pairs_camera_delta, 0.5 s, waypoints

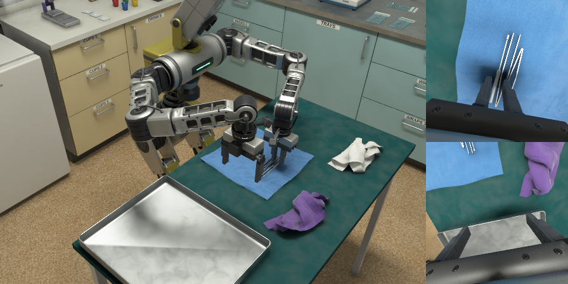R 83 78 1235, -1 79 62, 76 41 -51, 110. L 232 62 1503, -1 79 62, -76 -41 51, 22. Base. Camera 1003, 1 -79 -62

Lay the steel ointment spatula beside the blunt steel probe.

R: position x=+0 y=+0 z=+0 | L: position x=+5 y=-34 z=-5 rotation rx=+0.4 ry=-5.5 rz=-4.2 grip=+4 | base forward=+0 left=+0 turn_left=+0.0
